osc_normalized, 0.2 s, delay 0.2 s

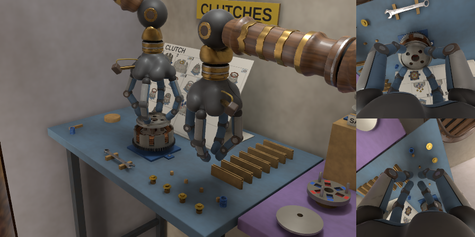R 535 -38 933, 0 0 -100, 2 100 0, 24, tips 0 -22 179, 22 0 179, 0 22 178, -22 0 179. L 654 212 943, 0 1 -100, -29 96 1, 72, tips 0 44 179, 48 2 180, 2 -48 179, -47 -2 179. Base. Camera -146 -354 1307, 80 48 -36, 52 -86 1

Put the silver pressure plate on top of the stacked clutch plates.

[-0.004, -0.001, 0.003, 0.000, 0.000, 0.000, 0.76, 0.000, 0.000, 0.000, 0.000, 0.000, 0.000, 0.000, 0.000, 0.000, 0.000, 0.000, 0.000, -0.003, -0.004, -0.053, 0.000, 0.000, 0.000, 0.41, 0.000, 0.000, 0.000, 0.000, 0.000, 0.000, 0.000, 0.000, 0.000, 0.000, 0.000, 0.000, 0.000, 0.000, 0.000]
